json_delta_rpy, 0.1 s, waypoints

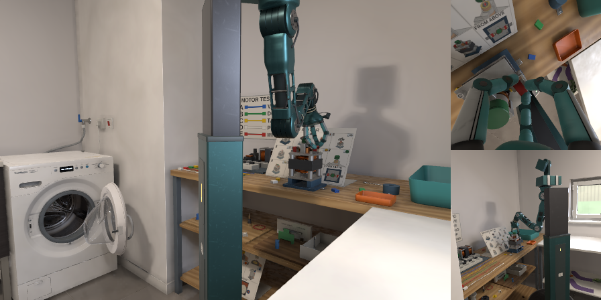R 367 219 194, 19 -24 -95, -39 -91 15, 19, tips 0 -23 152, 6 3 145, -20 11 152. Base. Camera -283 -900 296, 20 97 -10, 98 -20 0

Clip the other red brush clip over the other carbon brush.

{"arm": {"position": {"x": 0.2, "y": 1.1, "z": -4.1}, "rotation": {"roll": 0.1, "pitch": -0.1, "yaw": 0.1}, "grip": 0.03, "thumb": {"thumb_x": 0.0, "thumb_y": 11.9, "thumb_z": -4.8}, "index": {"index_x": -0.3, "index_y": 0.0, "index_z": -0.2}, "middle": {"middle_x": 14.0, "middle_y": -10.0, "middle_z": -7.0}}}
